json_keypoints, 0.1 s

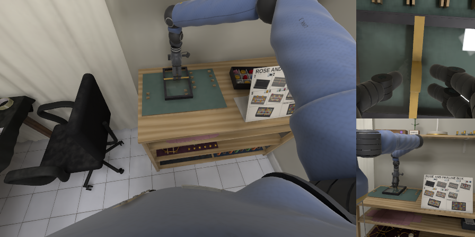R 911 -79 60, 0 0 -100, -100 -1 0, 36, tips 0 -30 176, 15 29 178, -15 29 178. Base. Head -6 57. Camera 128 -11 718, 54 -5 -84, -10 -99 0
{"arm": {"points": [911.1, -78.8, 179.7, 939.0, -78.6, 59.7, 882.7, -78.9, 59.8], "thumb": [0.0, -30.1, 176.5], "index": [15.2, 28.8, 177.7], "middle": [-15.2, 28.6, 177.9]}, "base": [0.0, 0.0, 0.000], "head": [-0.103, 0.988]}

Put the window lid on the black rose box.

{"arm": {"points": [911.2, -78.9, 179.7, 936.6, -78.7, 59.6, 885.4, -79.0, 59.7], "thumb": [0.0, -25.1, 176.5], "index": [15.2, 24.8, 177.7], "middle": [-15.2, 23.6, 177.9]}, "head": [-0.101, 0.988]}
